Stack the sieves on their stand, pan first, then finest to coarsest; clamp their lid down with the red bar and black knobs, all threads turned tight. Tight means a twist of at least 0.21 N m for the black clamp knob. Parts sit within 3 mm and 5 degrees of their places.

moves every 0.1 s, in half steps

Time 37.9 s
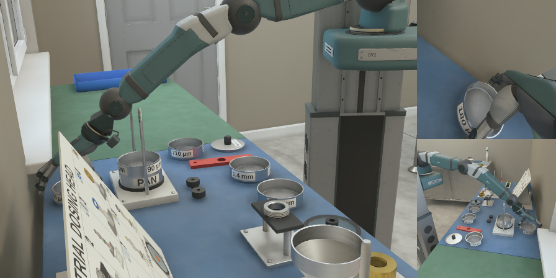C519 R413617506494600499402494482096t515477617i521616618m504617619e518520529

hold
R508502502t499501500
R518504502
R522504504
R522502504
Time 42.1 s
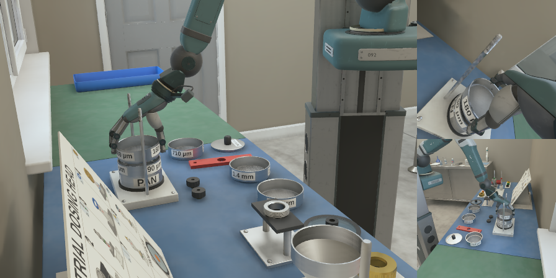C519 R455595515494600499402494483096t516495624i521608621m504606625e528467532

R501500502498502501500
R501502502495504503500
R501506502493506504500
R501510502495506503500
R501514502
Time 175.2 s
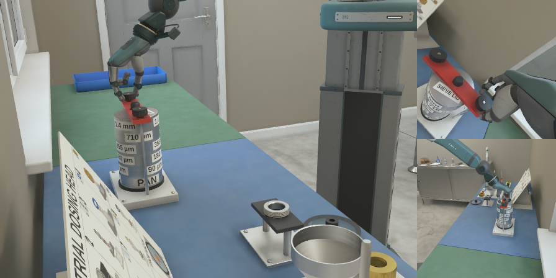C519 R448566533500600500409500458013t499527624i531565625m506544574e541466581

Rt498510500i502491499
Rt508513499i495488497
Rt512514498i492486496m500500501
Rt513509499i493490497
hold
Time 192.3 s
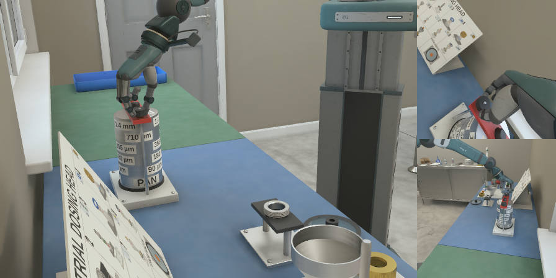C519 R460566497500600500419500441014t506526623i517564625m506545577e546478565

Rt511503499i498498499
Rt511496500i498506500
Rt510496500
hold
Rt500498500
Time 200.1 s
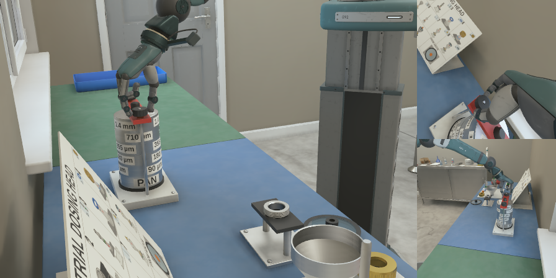C519 R460566498500600500419500441022t517521624i515571625m507545569e546478565

Rt499500500i501500500
Rt500500501i501500500
Rt499501500i500501500m500499503
Rt499501500m499499505
hold
R500494500t499493500i500508500
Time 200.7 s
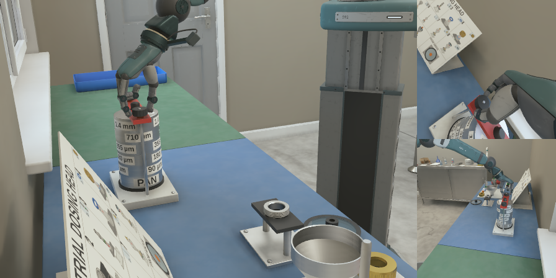C519 R460566498500600500419500441022t516521624i515572625m506543574e546478565

R500484500m500500501
R505470504t500490500i500510500
R518452512t500487500i500512500
R535442525
R553440540
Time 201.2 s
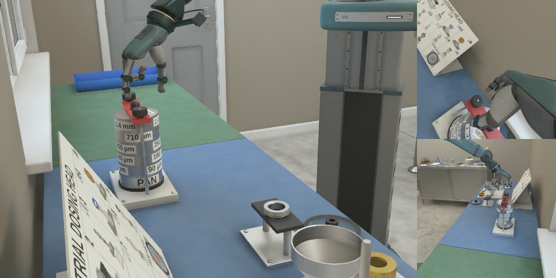C519 R465555502500600500419500441046t515506624i515589625m506543574e549465567

R561446546
R558452543
R548462536
R533474524
R518486512
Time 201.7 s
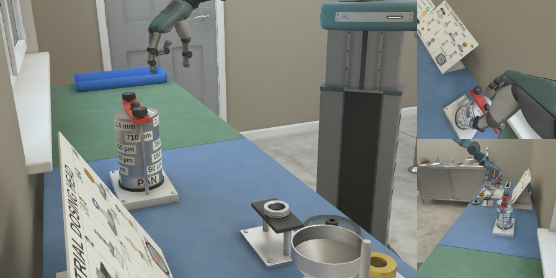C519 R477544511500600500419500441047t515504624i515589625m506543574e558444574

hold
hold
R500500500
hold
hold
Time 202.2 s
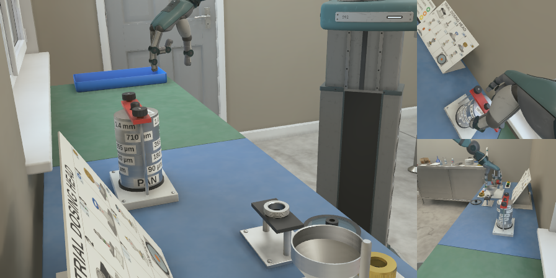C519 R478544512500600500419500441047t515504624i515589625m506543574e559443575

hold
hold
hold
hold
hold
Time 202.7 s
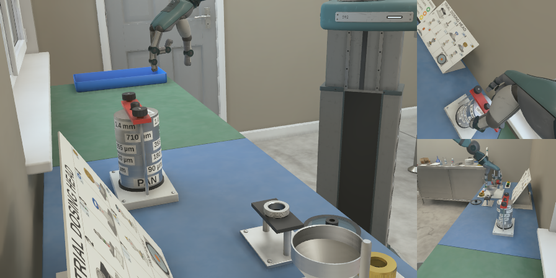C519 R478544511500600500419500441047t515504624i515589625m506543574e559443575

done
